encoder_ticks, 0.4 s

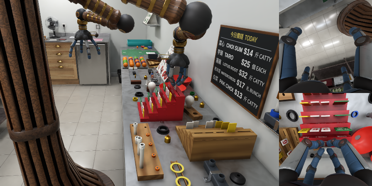R joints 41 70 -104 97 68 -80 41, 660 -158 202, 0 0 -100, 95 33 0, 20, tips 0 -20 179, 19 -1 178, 0 19 179, -19 1 179. L joints -23 63 109 139 -58 -98 -28, 300 503 278, 0 0 -100, 0 -100 0, 195, tips 0 110 179, 110 0 179, 0 -110 179, -110 0 179. Torso joints 620. Base. Camera -86 -1006 602, 46 79 -39, 87 -50 2
2518,2849,867,3153,2824,1141,2517,20,0,-20,179,19,-1,178,0,19,179,-19,1,179,1787,2766,3293,3627,1387,929,1728,195,0,110,179,110,0,179,0,-110,179,-110,0,179,620,0,0,2048

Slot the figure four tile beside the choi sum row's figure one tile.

2567,2870,888,3184,2848,1118,2603,37,0,-28,179,29,0,179,0,29,179,-28,0,179,1787,2766,3292,3628,1387,928,1727,195,0,110,179,110,0,179,0,-110,179,-110,0,179,620,0,0,2048
